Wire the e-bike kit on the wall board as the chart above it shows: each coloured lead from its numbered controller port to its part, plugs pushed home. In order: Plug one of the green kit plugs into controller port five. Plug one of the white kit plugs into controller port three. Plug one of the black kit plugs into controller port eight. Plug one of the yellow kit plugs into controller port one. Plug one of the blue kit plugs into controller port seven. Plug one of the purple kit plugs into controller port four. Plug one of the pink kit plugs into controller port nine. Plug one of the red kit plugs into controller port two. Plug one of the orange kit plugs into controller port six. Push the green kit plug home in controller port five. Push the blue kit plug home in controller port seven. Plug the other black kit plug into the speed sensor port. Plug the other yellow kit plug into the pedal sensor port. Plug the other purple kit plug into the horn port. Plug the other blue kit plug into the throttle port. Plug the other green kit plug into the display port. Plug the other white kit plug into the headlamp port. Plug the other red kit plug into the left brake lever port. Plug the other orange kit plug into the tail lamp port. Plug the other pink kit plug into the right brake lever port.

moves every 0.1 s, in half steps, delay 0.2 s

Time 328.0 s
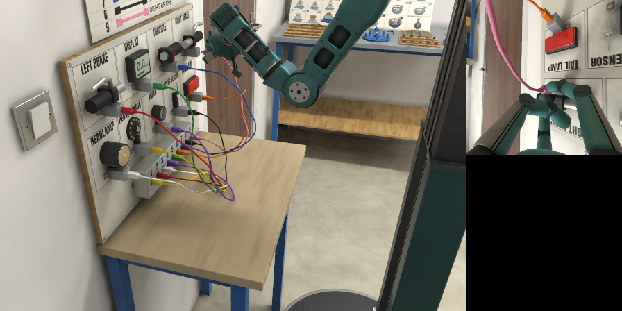C530 R484586569453547575414457473021t500529603i512507649m488507649e546587497

R489500504
R487500504
R485500505
R479500507
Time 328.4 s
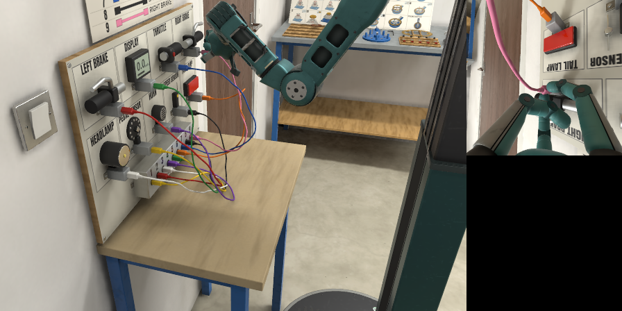C530 R482586570454549574413458473021t500529603i512507649m488507649e544585498

R474502511
R471504514
R467504515
R469504515t500500501
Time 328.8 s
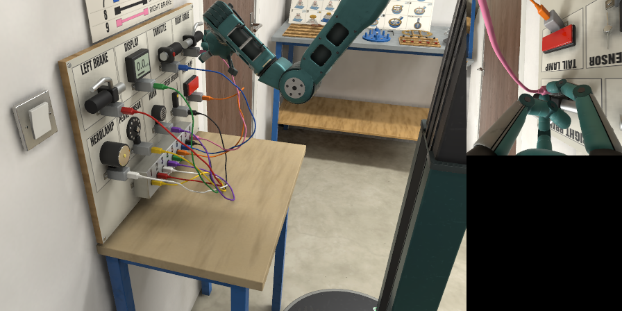C530 R480586570454549574413458474020t500529603i512507648m488507648e542584499

hold
R482502508t500500502
R489502506t500501502
R491502505
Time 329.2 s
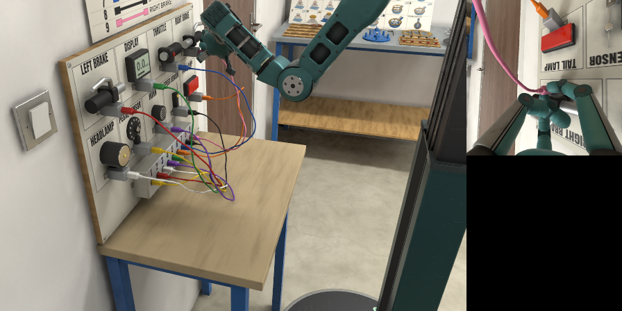C530 R479586571454549574413458474020t500529604i512507648m489506648e541584499

hold
hold
Rt500499498i503502499m496502499
Ri506504499m494504499
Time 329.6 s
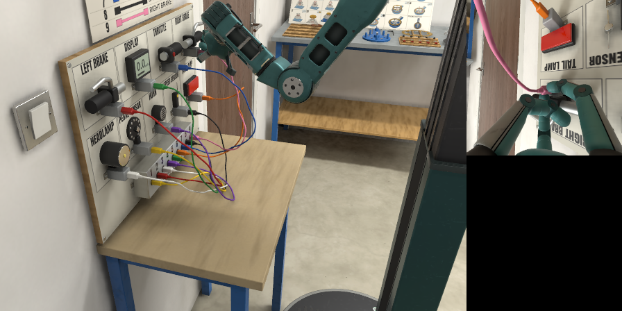C530 R480586571454549574413458473021t500530606i512507649m489507648e542584499

hold
Ri506504499m494504499
Rt500500501i508505502m491505502
Ri513507504m490506503
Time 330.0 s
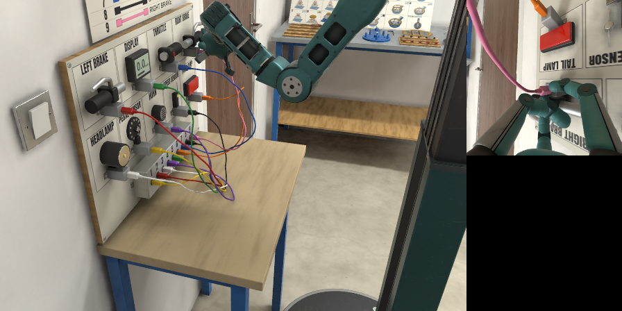C530 R478587572453549574413458473028t500529604i517510647m483510647e541584499

Rt500501502i513508505m494504503
Ri512507504m499501501
Ri501501502m502499501
Ri494496501m503498502
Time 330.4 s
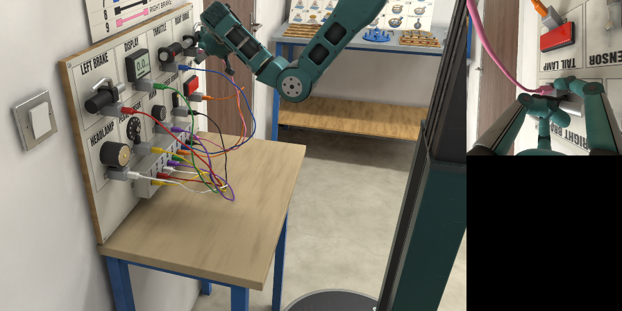C530 R479586572453548574413458473044t500529606i529517651m475515649e541584499

Ri492495500
Ri493496500m502499502
hold
Ri497498500
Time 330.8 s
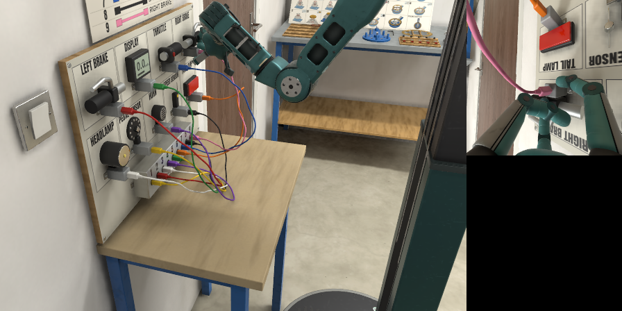C530 R478586572453549574413458473040t500530606i525514652m477513651e541584499

R506494492i496498500
R516484478i495497500
R535478473i497498500
R564476483i501500500
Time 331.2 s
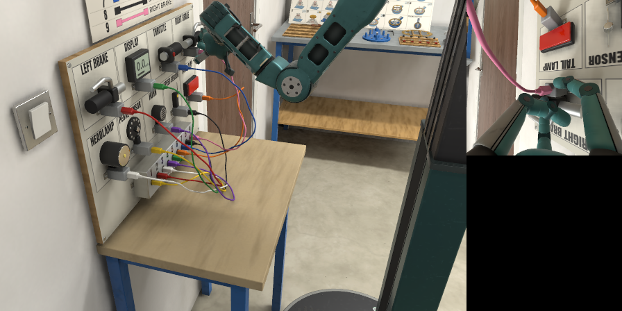C530 R479586570453549574413458473037t500530606i521512652m478513652e542585498

R586478499
R594482515
R585488520
R571492518
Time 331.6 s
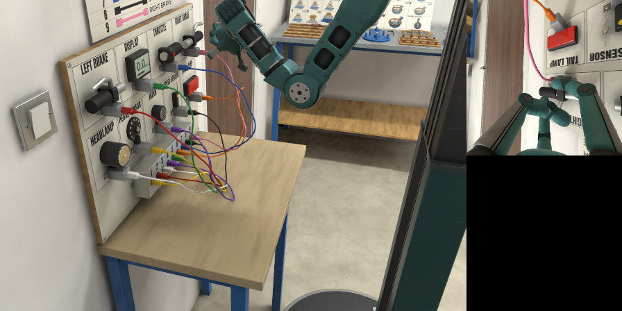C530 R492581568453548574414458473036t500530606i521512652m478513652e550589497

R553494514
R539496510i501500500
R523496505
hold
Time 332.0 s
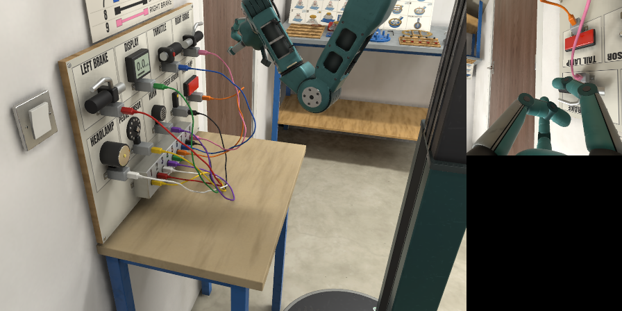C530 R506579571453549574414458473037t500530606i521512652m478513652e556591497

R503500501
hold
hold
hold
hold
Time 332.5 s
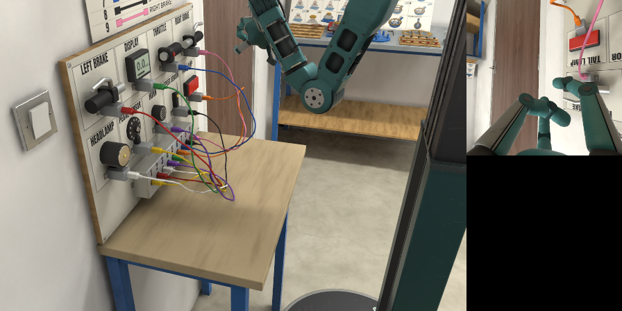C530 R508579572453549574413458473037t500530606i522513652m478513652e557591497

hold
hold
hold
hold
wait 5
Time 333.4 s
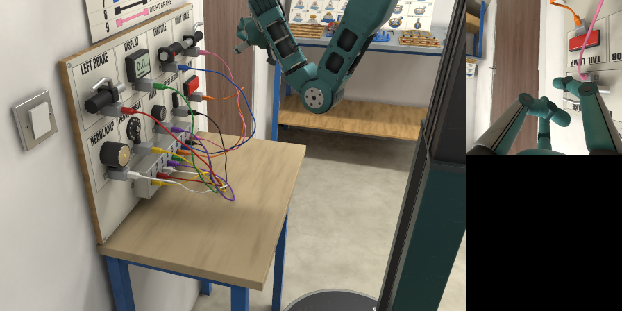C530 R508579572453549574413458473037t500530606i522513652m478513652e557591497

hold
hold
hold
hold
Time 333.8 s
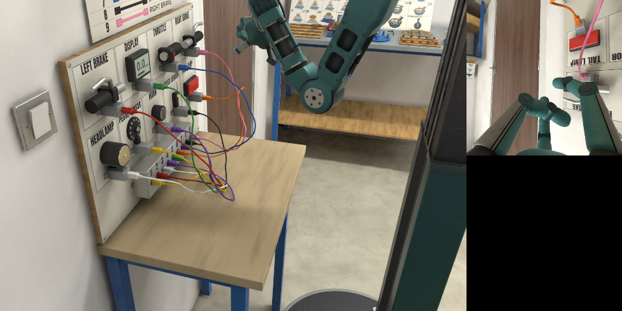C530 R508579572453549574413458473037t500530606i522513652m478513652e557591497

done
